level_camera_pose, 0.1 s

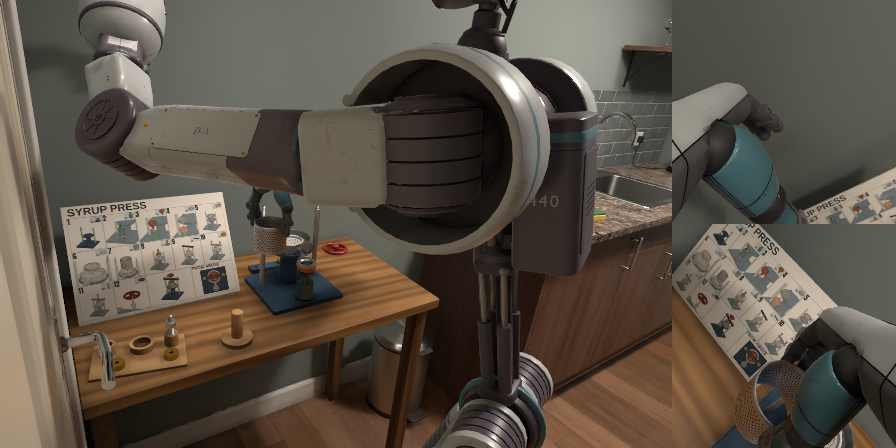R -134 447 1092, -2 100 1, -84 -2 54, 79, tips 21 7 153, 30 106 155, 6 106 154. L -467 87 1133, 0 100 -1, 56 -1 -83, 119, tips 21 14 152, 30 -130 154, 6 -130 154. Base. Camera 705, 3 37 93, 100 -8 0
R466612523498600501416498554079t500500500i500500500m500500500 L383522533500600499556499417119t500500500i500500500m500500500 B500500500

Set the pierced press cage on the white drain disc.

R476606531499600500413499550064t500515500i500491500m500496499
